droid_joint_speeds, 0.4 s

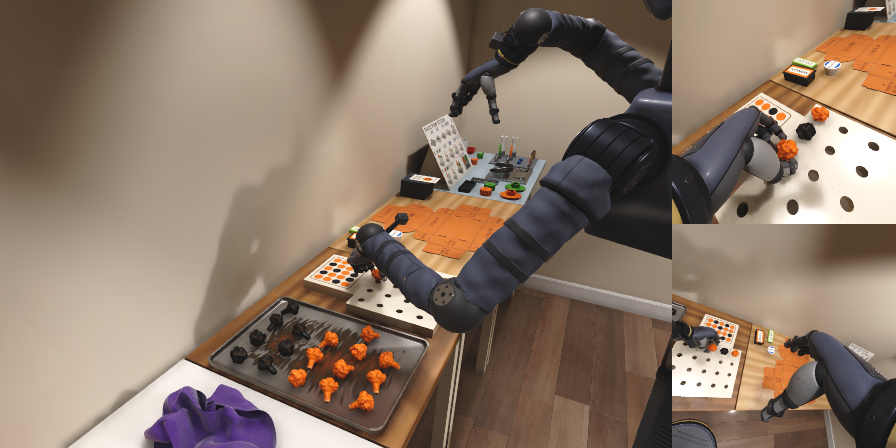R joints 120 15 -84 108 85 -96 93, 440 34 476, 0 0 -100, 100 0 0, 96, tips 15 -12 123, 21 106 124, 4 106 125, -13 107 122, -28 104 102. L joints 21 36 -27 86 61 -51 11, 567 206 57, -8 -44 -89, -99 17 0, 21, tips 15 -22 124, 15 -71 125, 6 -44 67, -10 -42 60, -22 -40 54. Torso joints 839. Base. Camera -187 1017 673, 69 -60 -40, -66 -75 1

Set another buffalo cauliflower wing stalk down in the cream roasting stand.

[0.00, 0.00, 0.00, 0.00, 0.00, 0.00, 0.00, 0.00, 0.000, 0.000, 0.000, 0.000, 0.000, 0.000, 0.000, 0.000, 0.000, 0.000, 0.000, 0.000, 0.000, 0.000, 0.000, -0.02, -0.02, -0.01, -0.06, 0.00, 0.06, -0.05, 0.79, 0.000, 0.014, 0.002, -0.001, -0.014, 0.002, 0.000, 0.000, -0.003, 0.000, 0.000, -0.001, 0.000, 0.000, 0.000, 0.000, 0.000, 0.000, 0.000]
